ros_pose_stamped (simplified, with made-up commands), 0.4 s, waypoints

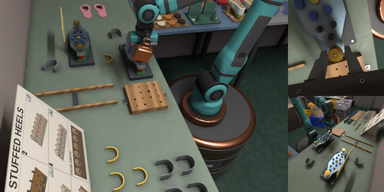R 390 -218 864, 0 -1 -100, -79 61 0, 35. Camera 1024 349 1512, -53 -44 -72, -70 72 7
pose: {position: {x: 0.3903, y: -0.2183, z: 0.8641}, orientation: {x: 0.441, y: -0.897, z: 0.003, w: 0.001}}
gripper: {position: 0.0351}

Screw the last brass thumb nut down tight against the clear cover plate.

pose: {position: {x: 0.3911, y: -0.2189, z: 0.8641}, orientation: {x: 0.814, y: -0.581, z: -0.001, w: -0.001}}
